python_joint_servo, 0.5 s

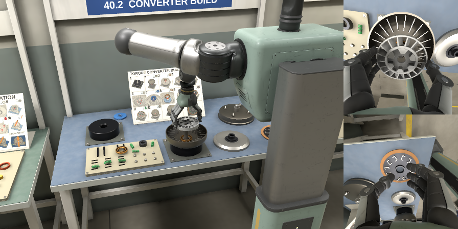R joints 100 70 -121 119 -64 -1 -44, 400 -329 123, -3 14 -99, -100 -1 3, 27, tips 0 -23 145, 23 22 146, 0 21 146, -23 22 146. L joints 99 50 -118 127 -71 -8 -103, 398 238 139, 0 2 -100, 4 -100 -2, 110, tips 0 65 145, 23 -57 147, 0 -62 147, -23 -57 147. Torso joints 845. Base. Camera -803 555 827, 87 -18 -47, -21 -98 -2
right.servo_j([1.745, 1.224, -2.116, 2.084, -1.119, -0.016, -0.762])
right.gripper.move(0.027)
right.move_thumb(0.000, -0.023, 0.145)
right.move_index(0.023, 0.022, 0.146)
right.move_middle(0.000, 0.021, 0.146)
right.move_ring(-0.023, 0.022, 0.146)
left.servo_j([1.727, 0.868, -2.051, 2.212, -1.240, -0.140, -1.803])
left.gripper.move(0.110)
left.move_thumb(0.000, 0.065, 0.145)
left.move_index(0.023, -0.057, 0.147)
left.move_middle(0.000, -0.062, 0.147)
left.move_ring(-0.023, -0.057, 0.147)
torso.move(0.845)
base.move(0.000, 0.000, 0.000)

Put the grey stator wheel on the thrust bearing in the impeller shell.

right.servo_j([1.745, 1.226, -2.116, 2.086, -1.120, -0.016, -0.762])
left.servo_j([1.609, 0.843, -2.088, 2.130, -1.156, -0.243, -1.869])
left.gripper.move(0.095)
left.move_thumb(0.000, 0.027, 0.145)
left.move_index(0.023, -0.036, 0.147)
left.move_middle(0.000, -0.043, 0.149)
left.move_ring(-0.023, -0.035, 0.147)
